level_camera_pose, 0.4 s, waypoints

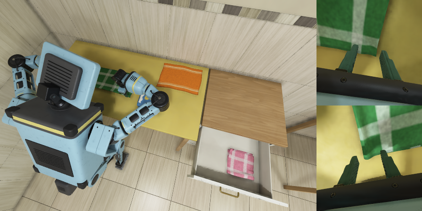R -236 920 544, 2 100 3, 29 -3 96, 46. L -571 920 647, 1 100 2, -28 3 -96, 46. Base. Camera 1787, 0 90 43, 100 1 0
R441730386502600503529497596046 L357730412501600502472503404046 B500500500

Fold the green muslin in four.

R440738386 L357738412
